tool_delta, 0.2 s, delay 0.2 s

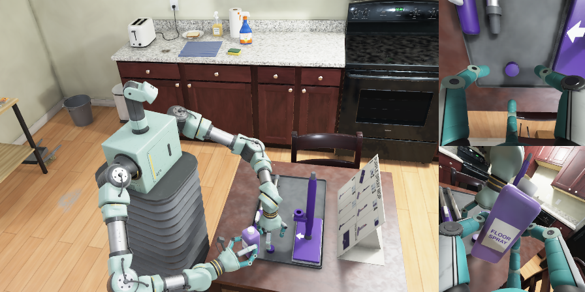R 30 1197 955, 84 0 54, 54 4 -84, 39, tips 0 -49 146, 8 14 140, -10 14 141. L 110 1320 1091, 0 100 0, 96 0 28, 86, tips 0 51 147, 44 -25 147, -44 -25 146. Base. Camera 2166, -5 59 80, 100 8 0

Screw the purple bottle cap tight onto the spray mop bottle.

R502504495501500496485t500558471i493467484m509468484 L498499511499500501501t500499500i500500500m500500500 B500500500
